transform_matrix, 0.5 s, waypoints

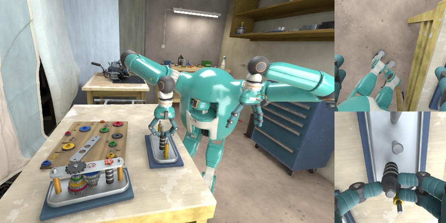R 476 -85 115, 1 0 -100, -61 79 -1, 18, tips 0 -18 129, 12 17 131, -12 17 131. L 358 231 217, 0 1 -100, 69 -73 0, 126, tips 0 75 145, 12 -74 147, -12 -74 147. Base. Camera 1106 220 503, -85 -39 -36, -44 89 7
right matrix: -0.793 -0.609 0.008 0.476 -0.609 0.793 -0.003 -0.085 -0.005 -0.007 -1.000 0.115; gripper: 0.018; thumb: 0.000 -0.018 0.129; index: 0.012 0.017 0.131; middle: -0.012 0.017 0.131
left matrix: 0.727 0.686 0.000 0.358 0.686 -0.727 0.006 0.231 0.004 -0.004 -1.000 0.217; gripper: 0.126; thumb: 0.000 0.075 0.145; index: 0.012 -0.074 0.147; middle: -0.012 -0.074 0.147
base: 0.000 0.000 0.000

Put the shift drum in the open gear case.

right matrix: -0.791 -0.612 0.009 0.476 -0.612 0.791 -0.001 -0.070 -0.007 -0.006 -1.000 0.113; gripper: 0.004; thumb: 0.000 -0.006 0.122; index: 0.012 0.007 0.125; middle: -0.012 0.007 0.125
left matrix: 0.725 0.688 0.003 0.358 0.688 -0.725 0.005 0.230 0.006 -0.002 -1.000 0.217
